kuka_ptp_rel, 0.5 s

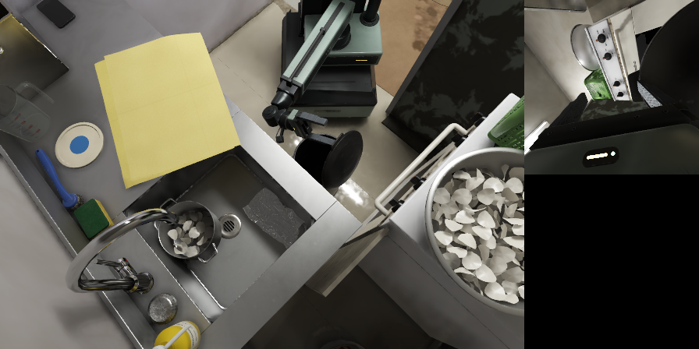R joints 30 19 115 -88 -1, 642 -69 629, 48 77 42, 22 35 -91, 110. Torso joints 22. Camera 1112 -203 1643, -30 -8 -95, -3 100 -8

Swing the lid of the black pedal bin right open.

PTP_REL {A1 -7.37, A2 15.1, A3 4.27, A4 6.16, A5 -3.83}
